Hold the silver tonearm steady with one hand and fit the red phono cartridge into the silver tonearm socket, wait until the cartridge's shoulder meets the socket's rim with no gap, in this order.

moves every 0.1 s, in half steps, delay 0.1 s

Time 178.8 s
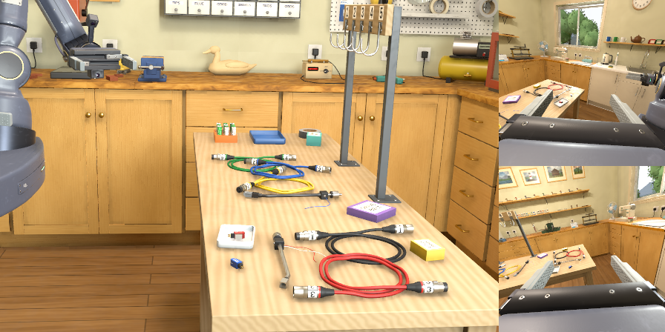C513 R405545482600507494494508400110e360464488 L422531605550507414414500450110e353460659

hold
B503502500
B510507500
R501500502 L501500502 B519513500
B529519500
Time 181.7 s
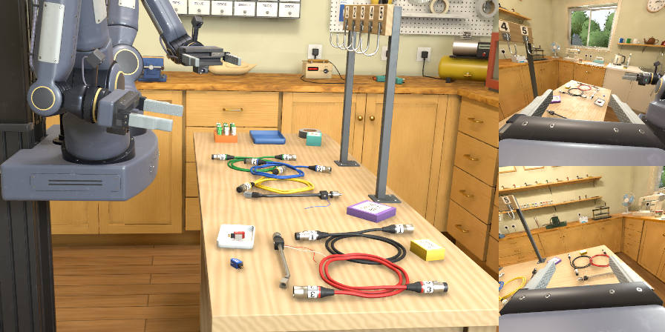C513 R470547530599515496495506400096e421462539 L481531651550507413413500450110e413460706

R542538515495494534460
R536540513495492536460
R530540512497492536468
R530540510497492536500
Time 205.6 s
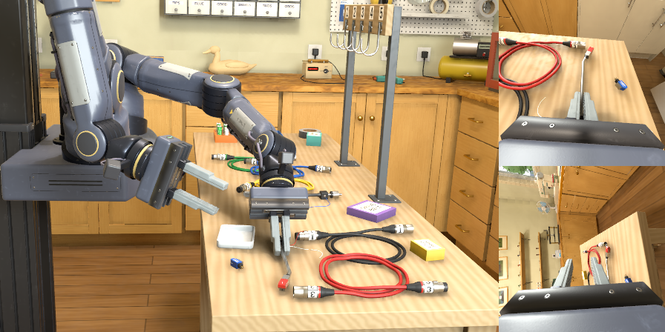C513 R491572489589532468466594499034e421477517 L518606518506566425400500492006e484550632

L498498501
hold
L498498501500500500522
hold
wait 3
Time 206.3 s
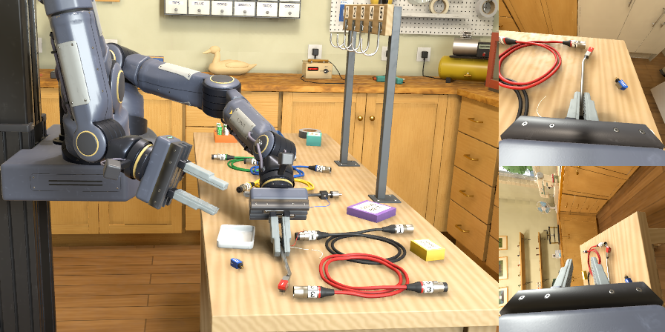C513 R491572489589532468466594499034e421477517 L518607518506566425400500492014e484550632

hold
hold
hold
L498484501
L497466503
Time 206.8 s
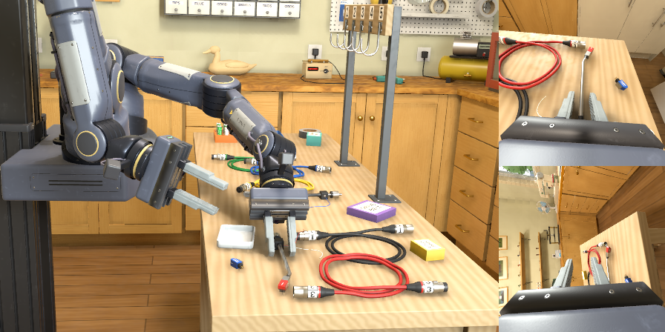C513 R491572489589532468466594499034e421477517 L518606518506566425400500492028e484550632

L493442504
L488422507e515442514
L477410510e513422522
L469410515e511424528
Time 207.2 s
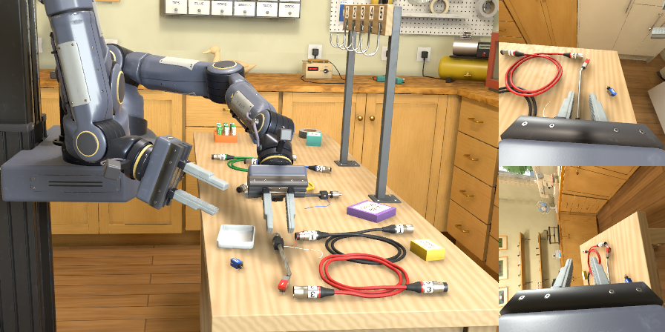C513 R491572489589532468466594499034e421477517 L517593519506566425400500492028e486542635

L464424518e508432525
L464444518
L472466513
L481478510
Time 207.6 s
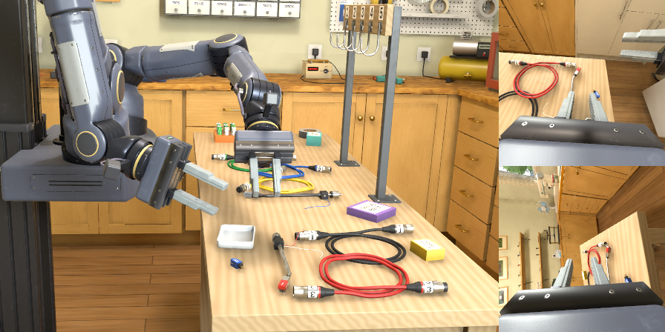C513 R491572489589532468466594499034e421477517 L510578522506566425400500492028e488526641

L488490505
hold
hold
hold
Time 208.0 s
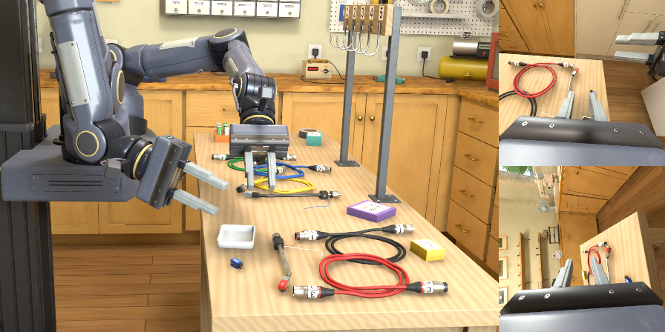C513 R491572489589532468466594499034e421477517 L508577523506566425400500492028e488523643

hold
hold
hold
hold
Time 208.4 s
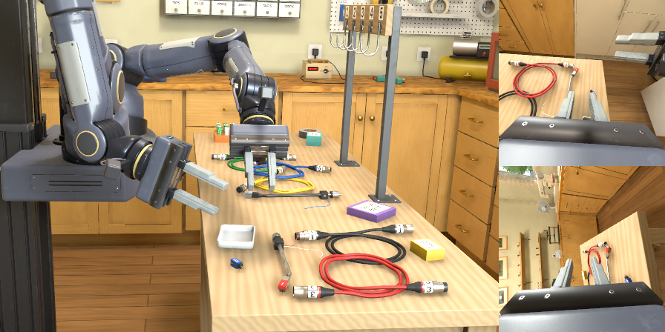C513 R491572489589532468466594499034e421477517 L508577523506566425400500492028e488523642

hold
hold
hold
hold
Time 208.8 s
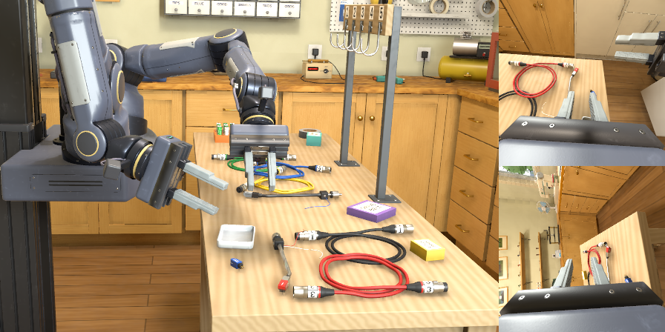C513 R491572489589532468466594499034e421477517 L508577523506566425400500492028e488523642

hold
hold
hold
hold
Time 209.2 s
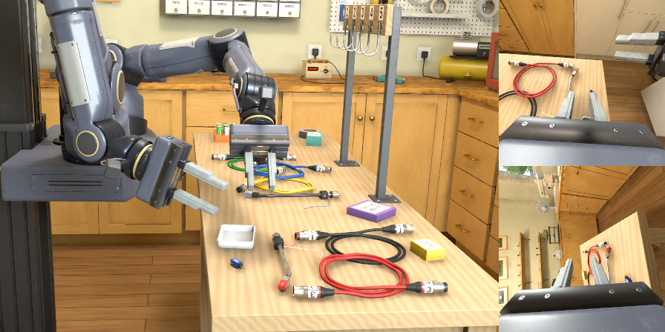C513 R491572489589532468466594499034e421477517 L508577523506566425400500492028e488523642

done
